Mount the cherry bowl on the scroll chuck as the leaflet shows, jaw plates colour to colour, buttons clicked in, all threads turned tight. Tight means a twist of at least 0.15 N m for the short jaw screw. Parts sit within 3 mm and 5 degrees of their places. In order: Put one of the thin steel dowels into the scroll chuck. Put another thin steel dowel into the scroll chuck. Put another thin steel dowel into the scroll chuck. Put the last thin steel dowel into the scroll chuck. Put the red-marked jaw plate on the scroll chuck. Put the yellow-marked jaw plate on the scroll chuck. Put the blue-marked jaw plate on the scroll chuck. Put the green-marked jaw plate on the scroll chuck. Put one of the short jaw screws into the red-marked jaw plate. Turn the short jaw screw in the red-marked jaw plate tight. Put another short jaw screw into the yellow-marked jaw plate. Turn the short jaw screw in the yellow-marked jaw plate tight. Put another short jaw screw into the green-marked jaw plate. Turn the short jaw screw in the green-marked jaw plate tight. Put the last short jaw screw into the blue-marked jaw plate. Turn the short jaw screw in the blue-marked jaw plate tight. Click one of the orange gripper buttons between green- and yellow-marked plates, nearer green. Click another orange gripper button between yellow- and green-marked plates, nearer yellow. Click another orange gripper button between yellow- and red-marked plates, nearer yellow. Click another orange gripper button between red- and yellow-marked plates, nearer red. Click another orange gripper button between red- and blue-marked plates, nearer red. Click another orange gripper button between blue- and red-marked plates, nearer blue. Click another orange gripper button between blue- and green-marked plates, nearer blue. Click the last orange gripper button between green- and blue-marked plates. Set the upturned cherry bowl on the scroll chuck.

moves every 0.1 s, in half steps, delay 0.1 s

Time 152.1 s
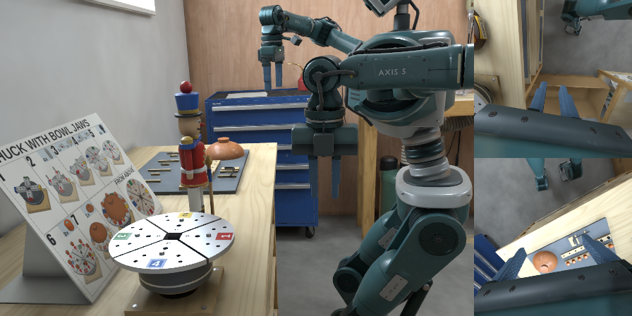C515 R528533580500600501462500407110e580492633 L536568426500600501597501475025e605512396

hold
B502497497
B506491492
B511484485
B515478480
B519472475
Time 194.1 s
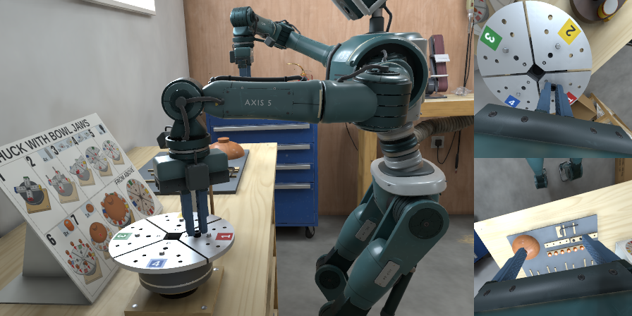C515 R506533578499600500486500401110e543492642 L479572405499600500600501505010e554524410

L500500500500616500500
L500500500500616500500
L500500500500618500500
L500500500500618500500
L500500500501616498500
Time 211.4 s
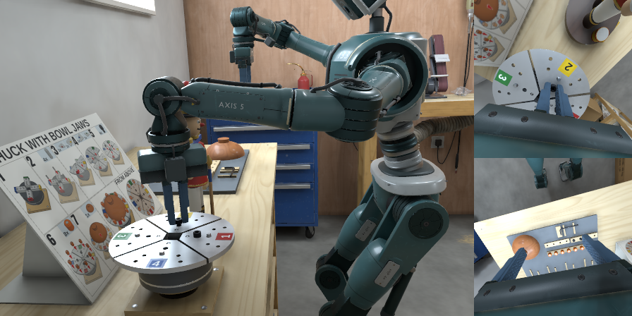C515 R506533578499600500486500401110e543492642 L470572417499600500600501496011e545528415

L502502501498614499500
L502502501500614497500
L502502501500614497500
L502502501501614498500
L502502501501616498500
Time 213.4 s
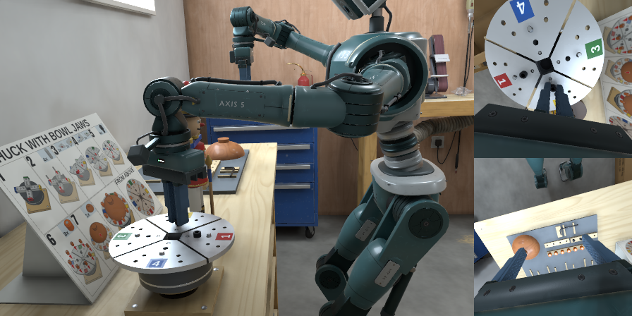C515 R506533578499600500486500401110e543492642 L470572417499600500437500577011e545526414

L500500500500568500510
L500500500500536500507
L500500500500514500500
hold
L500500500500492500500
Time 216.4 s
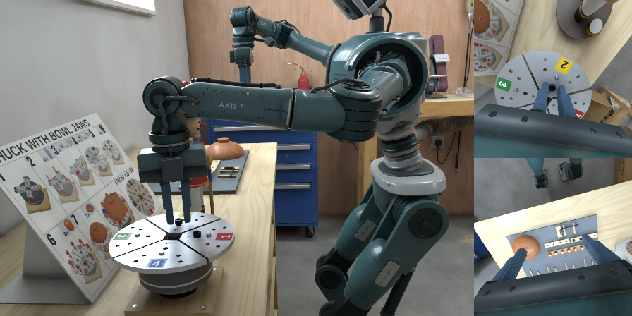C515 R506533578499600500486500401110e543491642 L470572417500600500594500533018e545528415

L500500500500426500500
L500500500500458500500
L500500500500484500500
hold
hold
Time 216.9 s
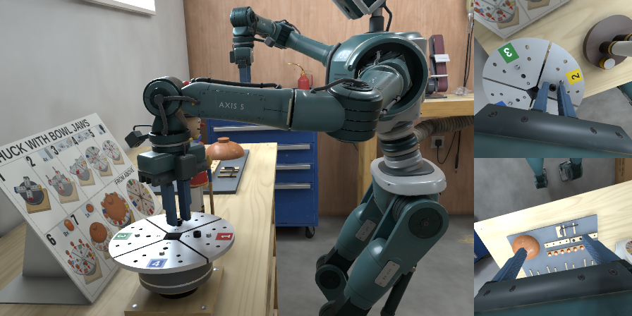C515 R506533578499600500486500401110e543491642 L470572417499600500570501571018e545528415

hold
L497500500
L497500500500500500482
hold
hold
hold
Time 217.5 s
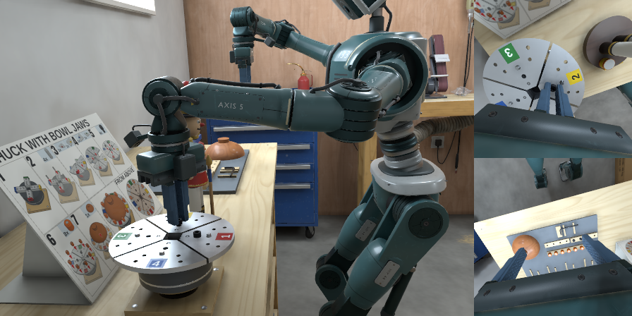C515 R506533578499600500486500401110e543491642 L470572417499600500570501571011e544528415

L500500500500508500500
L500500500500546500500
L500500500500588500500
L500500500500612500500e501494498
L500500500500616500500
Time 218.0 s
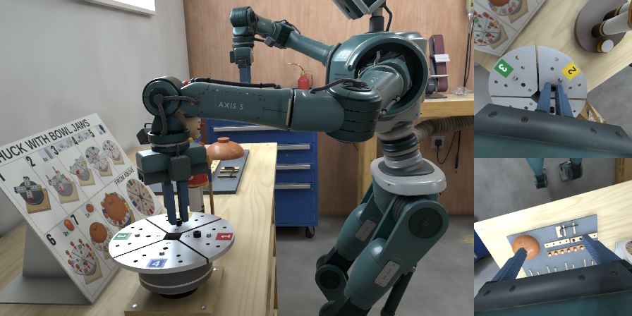C515 R506533578499600500486500401110e543491642 L470572417499600499596501527010e545528415

L500500500500618500500
L500500500500616500500
L500500500500616500500
L500500500501616498500
L500500500501616498500e497494500
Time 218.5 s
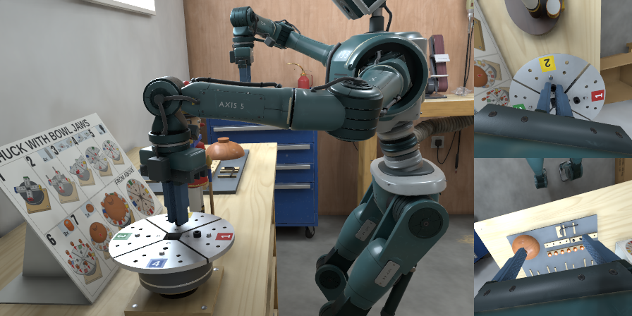C515 R506533578499600500486500401110e543491642 L470572417499600500572500431010e545528415

L500500500500618500500
L500500500500618500500
L500500500500616500500
L500500500500616500500
L500500500500616500500
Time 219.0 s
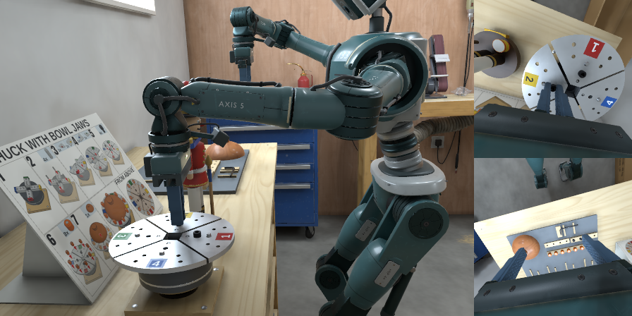C515 R506533578499600500486500401110e543492642 L470572417499600500477500403010e545527415

L500500500500616500500
L500500500500616500500e501492498
L500500500500618500500
L500500500500618500500
L500500500498616499500
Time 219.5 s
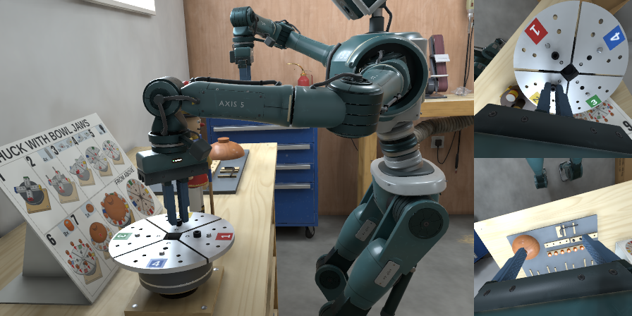C515 R506533578499600500486500401110e543492642 L470572417499600500404499471010e545526415

L500500500498616499500
L500500500500618500500
L500500500500618500500
L500500500500616500500
L500500500501614498500e500494500
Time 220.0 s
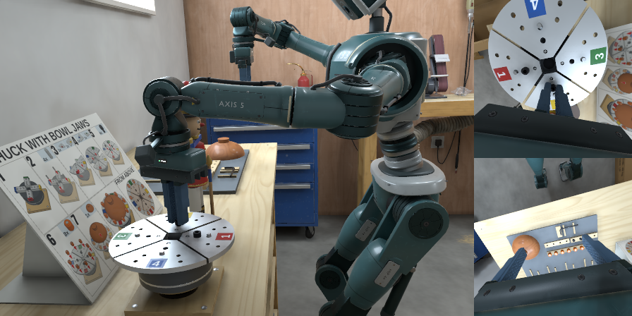C515 R506533578499600500486500401110e543492642 L470572417499600500434500575010e545527415

L500500500501598498500
L500500500500574500510
L500500500500542500508
L500500500500516500500
hold
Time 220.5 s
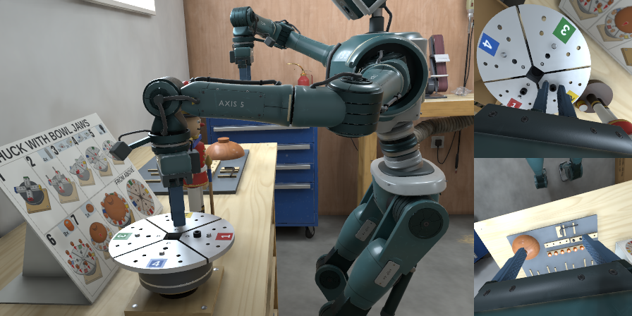C515 R506533578499600500486500401110e543492642 L470572417499600500474500597018e545526415

L500500500500492500500
L500500500500454500500
L500500500500410500500
L500500500500388500500
L500500500500384500500
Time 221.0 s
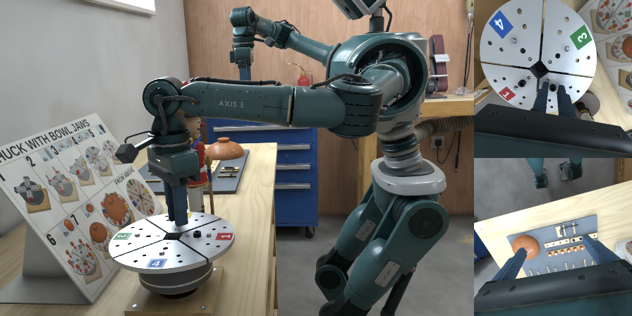C515 R506533578499600500486500401110e543492642 L470572417499600500429500571018e545526415

L500500500500384500500e500498500
L500500500500384500500
L498500499500384500500
L500500500500382500500
L500500500500382500500
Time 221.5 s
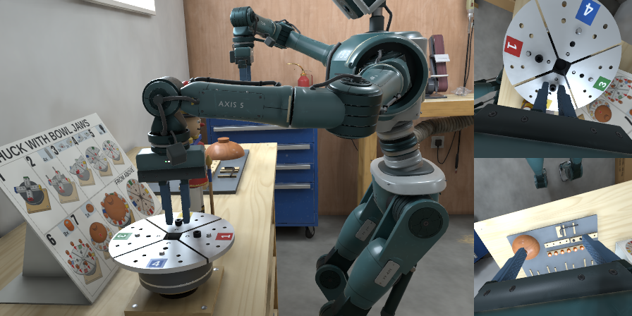C515 R506533578499600500486500401110e543491642 L470572417499600500403499475018e545527415

L500500500500384500500e501494498
L500500500500384500500
L500498500500384500500
L500500500500384500500
L500500500500384500500
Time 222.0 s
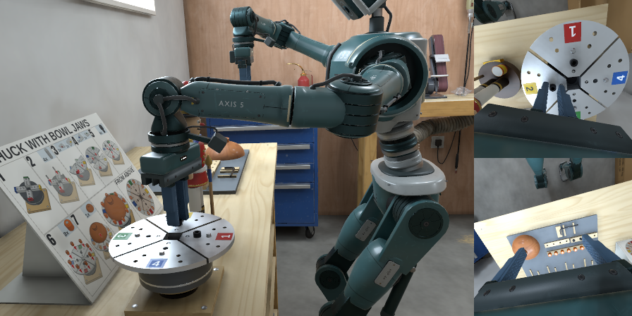C515 R506533578499600500486500401110e543492642 L470572417499600500473500404018e545527415

L500500500500384500500
L500500500500384500500
L500500500500382500500
L500500500500384500500
L499500502500384500500e500496500
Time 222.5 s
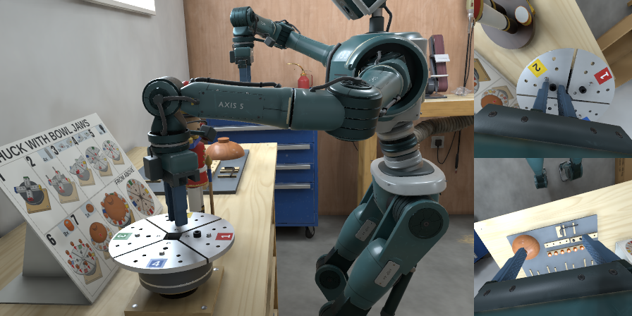C515 R506533578499600500486500401110e543492642 L470572417499600500569500428018e545528415

L500500500500384500500
L500498500500384500500
L500500500500384500500
L500500500500384500500
L500500500500386500500
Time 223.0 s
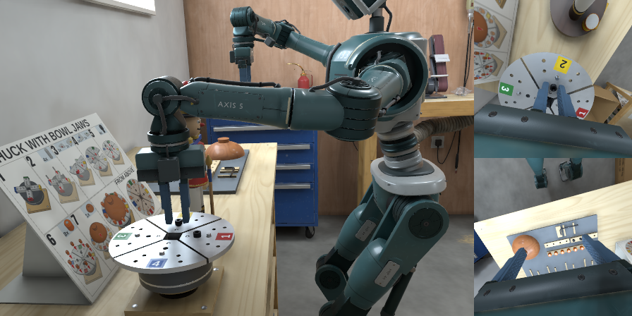C515 R506533578499600500486500401110e543492642 L470572417499600500597501523018e544528415

L500500500500402500500
L500500500499426502500
L500500500499458502500
L500500500500484500500
hold
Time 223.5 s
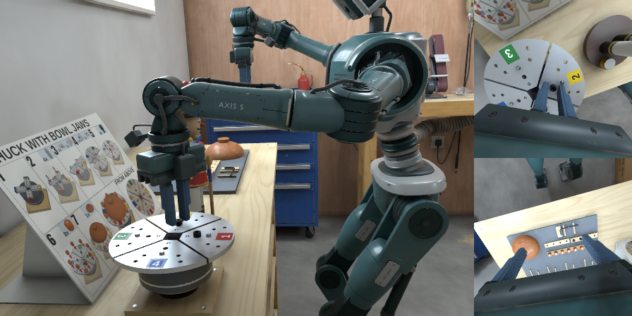C515 R506533578499600500486500401110e543492642 L470572417499600500570501571018e544528415

hold
L500500500500500500482
hold
hold
hold
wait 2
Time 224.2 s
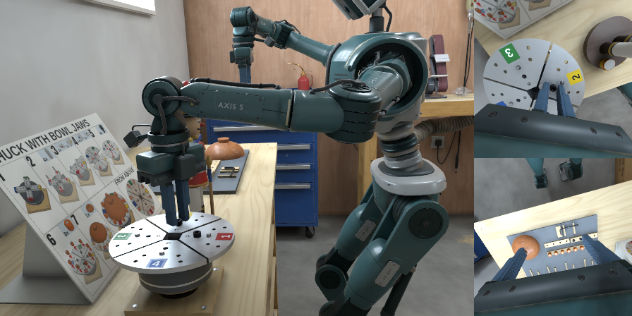C515 R506533578499600500486500401110e543492642 L470572417499600500570501571011e544528415

hold
hold
L500500500500508500500e501494498
L500500500500546500500e501492498
L500500500500588500500
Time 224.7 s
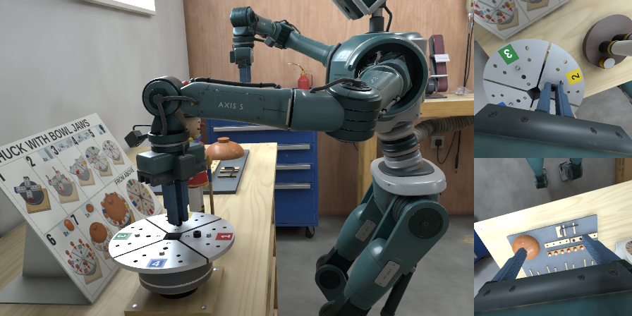C515 R506533578499600500486500401110e543492642 L470572417499600500578501562010e544528415

L500500500500612500500
L498500499500616500500
L498500499500616500500
L498500499500616500500
L498500499500618500500
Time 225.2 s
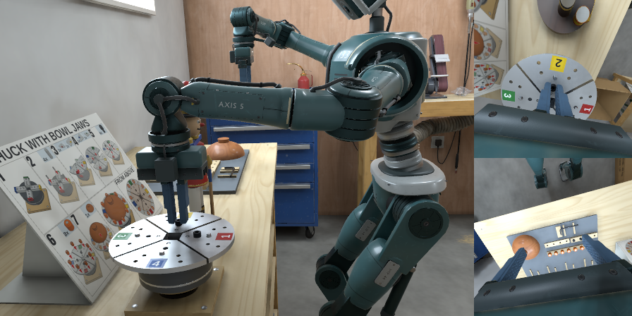C515 R506533578499600500486500401110e543491642 L470572417499600500594501466010e545528415

L498500499500618500500e501492498
L498500499500616500500
L498500499500616500500
L498500499500616500500
L498500499500618500500
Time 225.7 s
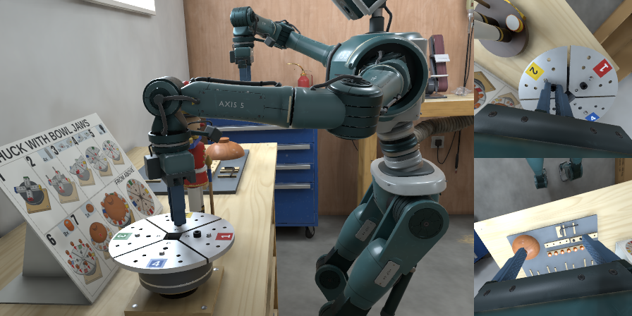C515 R506533578499600500486500401110e543492642 L470572417499600500508500400010e545527415

L498500499500618500500
L498500499500616500500
L498500499500616500500
L500500500500616500500e501492498
L500500500500616500500
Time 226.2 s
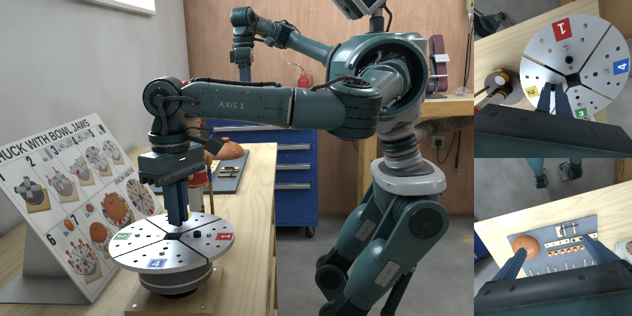C515 R506533578499600500486500401110e543492642 L470572417499600500424499435010e545527415

L500500500500616500500
L500500500500616500500
L500500500500618500500
L500500500500618500500
L500500500500616500500
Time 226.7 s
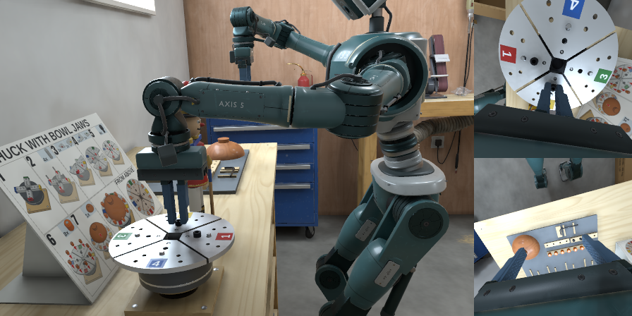C515 R506533578499600500486500401110e543492642 L470572417499600500405499533010e545527415

L500500500500616500500
L500500500500614500500e501492498
L500500500500598500500
L500500500500576500510
L500500500500544500508
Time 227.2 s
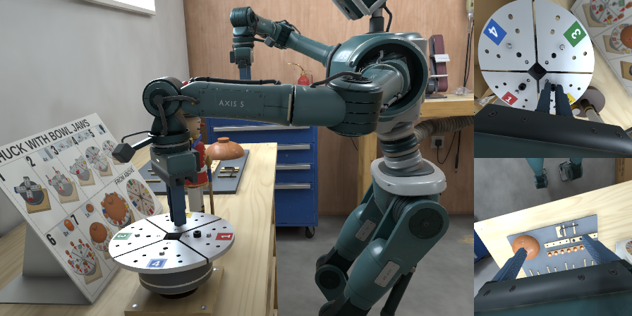C515 R506533578500600500486500401110e543492642 L470572417499600500467500594011e545526415

hold
hold
L500500500500492500500
L500500500500454500500
L500500500500412500500
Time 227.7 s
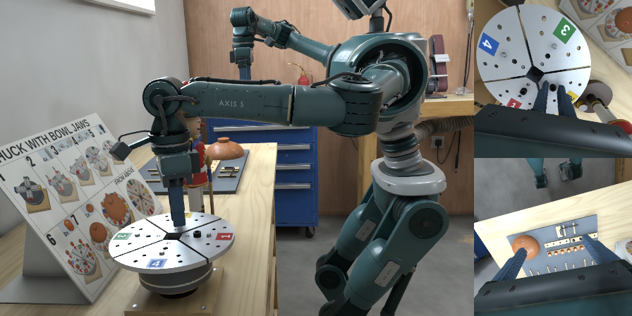C515 R506533578499600500486500401110e543492642 L470572417499600500462500593018e545526415

L500500500500388500500
L500500500500384500500
L500500500500382500500
L500500500500382500500
L500500500500384500500e497498500
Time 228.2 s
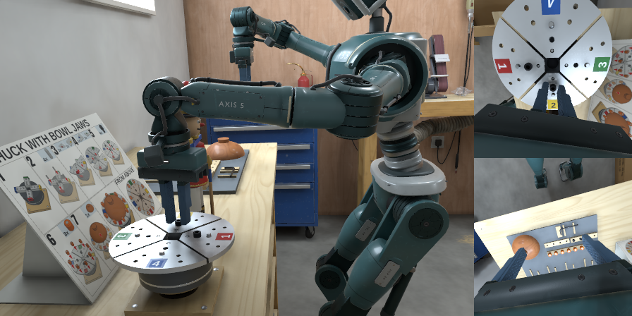C515 R506533578499600500486500401110e543492642 L470572417499600500400499505018e545527415

L500500500500384500500
L500500500500384500500
L500500500500384500500
L499500502500384500500
L500500500498382499500e500494500
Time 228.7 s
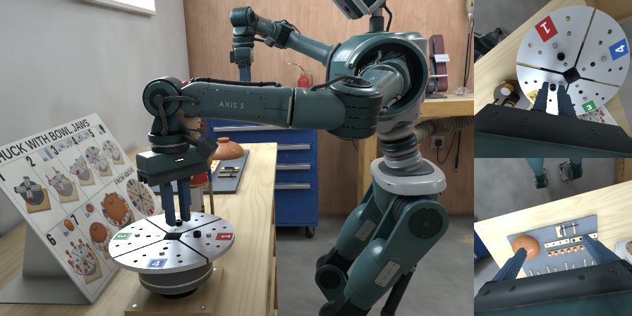C515 R506533578499600500486500401110e543492642 L470572417499600500436499423018e545527415

L500500500500384500500
L498498499500384500500
L500500500500384500500
L500500500500384500500
L500500500499382502500
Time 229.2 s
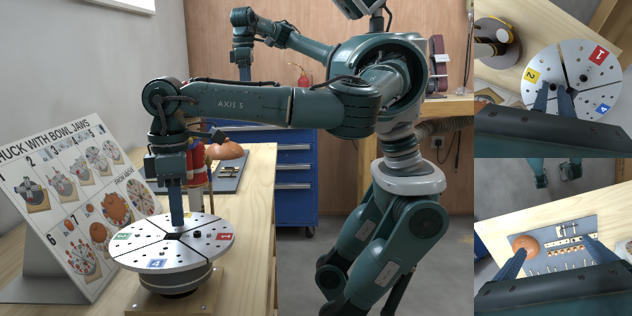C515 R506533578499600500486500401110e543492642 L470572417499600500534500406018e544527415

L500500500500382500500
L502500501500384500500
L500500500500384500500e500498500
L500500500500384500500
L500498500500384500500
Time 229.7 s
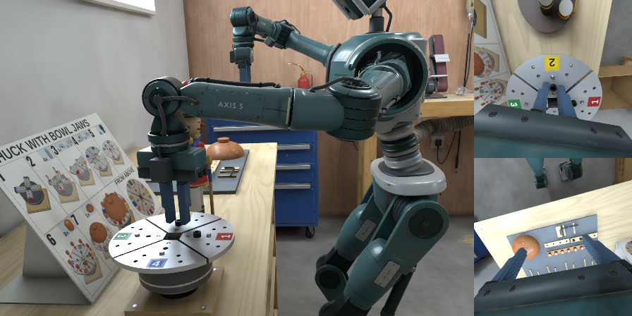C515 R506533578499600500486500401110e543492642 L470572417500600500600500492018e544527415

L500500500500384500500
L500500500499386502500
L500500500499402502500
L500500500500426500500e501494498
L500500500500456500500
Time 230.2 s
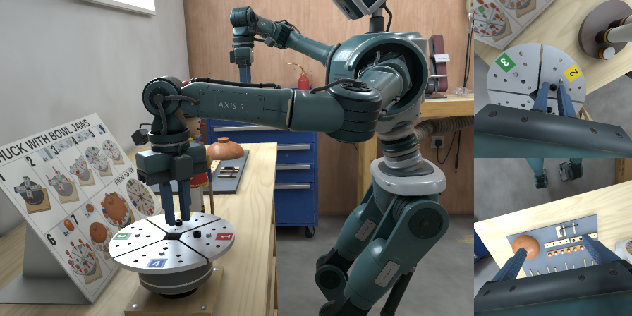C515 R506533578499600500486500401110e543492642 L470572417499600500575501566018e544528415

hold
hold
hold
L500500500500500500482
hold
hold
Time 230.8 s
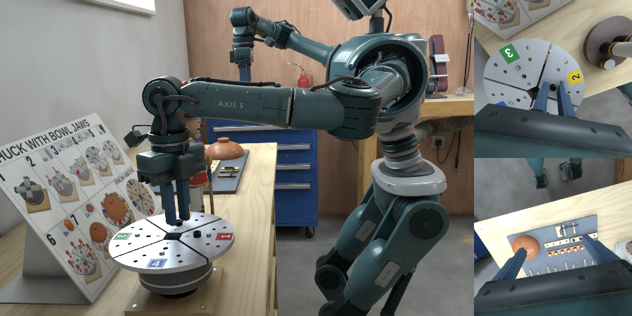C515 R506533578499600500486500401110e543492642 L470572417499600499570501571011e545527415

hold
L500500500500508500500
L500500500500546500500
L500500500500588500500
L500500500500612500500
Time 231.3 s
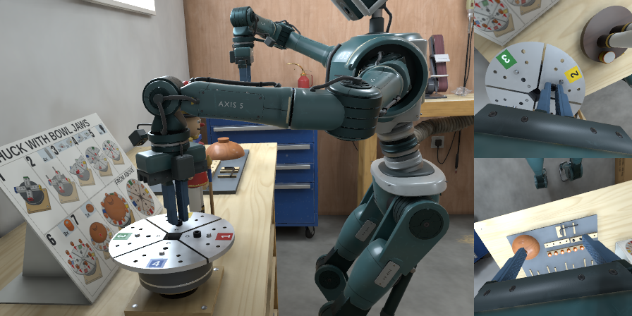C515 R506533578499600500486500401110e543492642 L470572417499600499589501546010e545527415

L500500500500616500500
L498500499500616500500
L498500499501618498500
L498500499501618498500
L498500499500616500500e501490498
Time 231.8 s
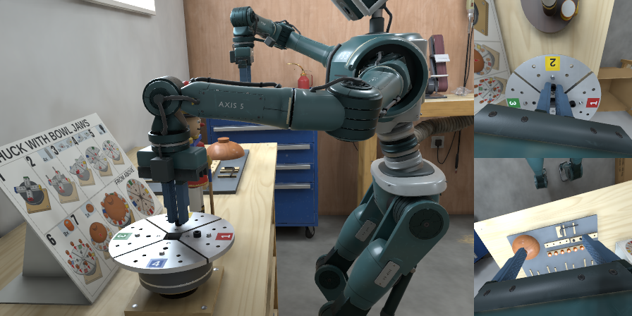C515 R506533578499600500486500401110e543492642 L470572417500600500584500447010e544528415

L498500499500616500500
L498500499500616500500
L498500499500616500500
L498500499500618500500
L498500499500618500500
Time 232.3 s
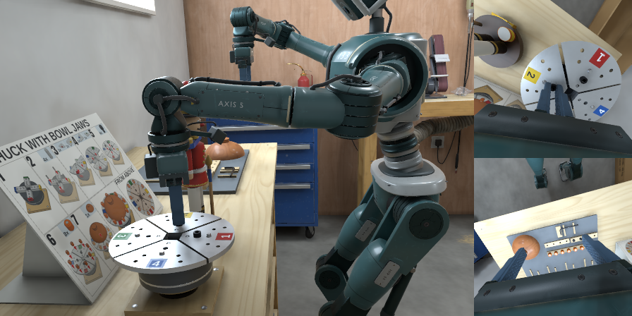C515 R506533578499600500486500401110e543492642 L470572417500600500497500400010e545527415

L497500500500616500500
L497500500500616500500
L497500500500616500500
L500500500500616500500e501494498
L500500500500618500500
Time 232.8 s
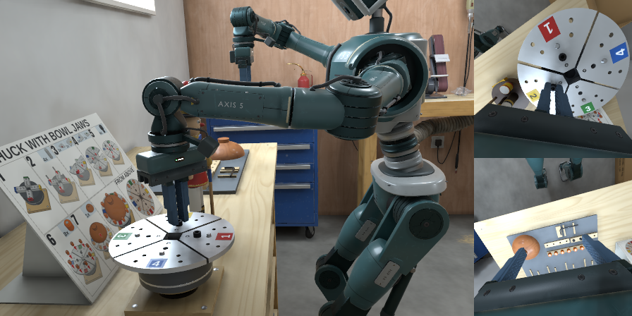C515 R506533578499600500486500401110e543492642 L470572417499600499408499461010e545527415

L499500502500618500500
L499502502500616500500
L499502502501616498500
L500502500501616498500
L500502500500616500500
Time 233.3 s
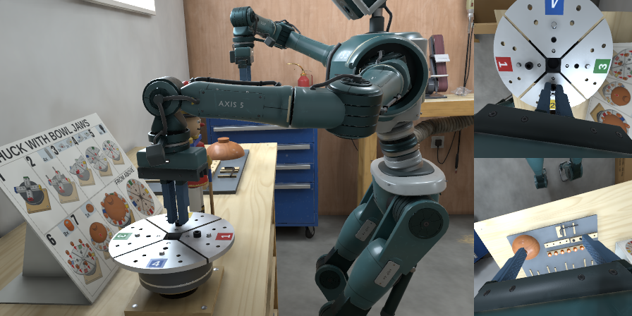C515 R506533578499600500486500401110e543492642 L470572417499600499414500551010e545527415

L500502500500614500500e501494498
L500500500500598500500
L500500500500576500510
L500500500500544500508
hold
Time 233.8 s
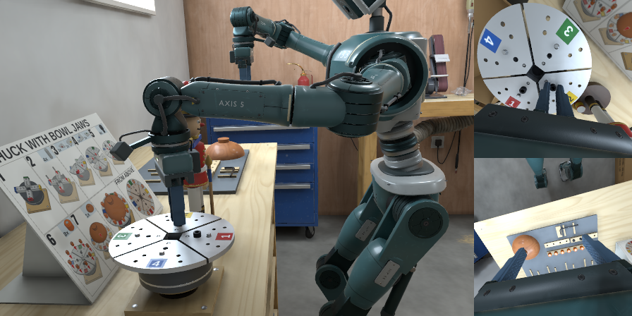C515 R506533578499600500486500401110e543491642 L470572417499600499473500596018e545526415

L500500500
L500500500500492500500
L500500500500454500500
L500500500500412500500
L500500500500388500500
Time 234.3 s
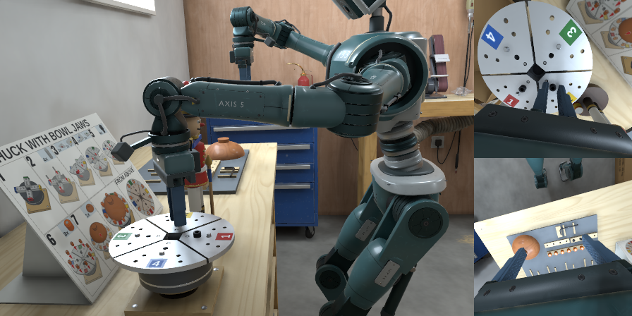C515 R506533578499600500486500401110e543491642 L470572417499600499446500584018e545526415

L500500500500382500500
L500500500500382500500e500498500
L500500500500384500500
L498500499500384500500
L500500500500384500500
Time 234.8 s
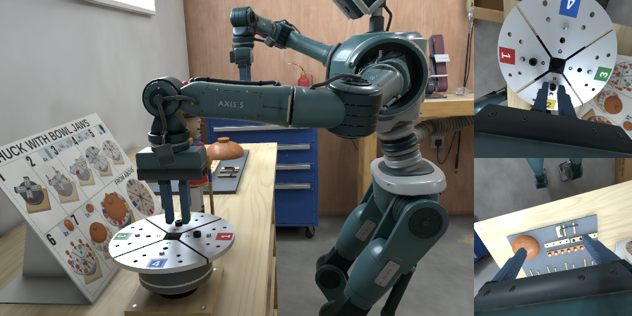C515 R506533578499600500486500401110e543491642 L470572417499600500401499485018e545527415

L500500500500384500500
L500500500500382500500e501494498
L500500500500382500500
L500500500499384502500
L500500500500384500500
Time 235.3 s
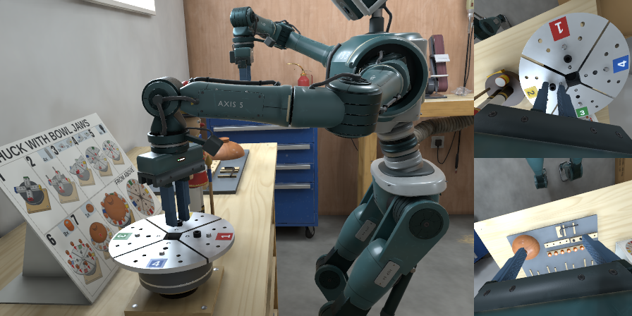C515 R506533578499600500486500401110e543492642 L470572417499600500453499412018e545526415

L500500500500382500500
L500500500500382500500
L500500500500384500500
L500500500500384500500
L500502500500384500500
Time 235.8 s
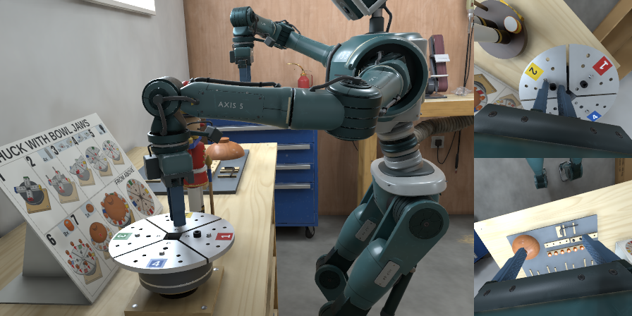C515 R506533578499600500486500401110e543492642 L470572417499600500562500421018e544528415

L500500500500384500500e500498500
L500500500500384500500
L500500500499384502500
L502502501499384502500
L500500500500384500500
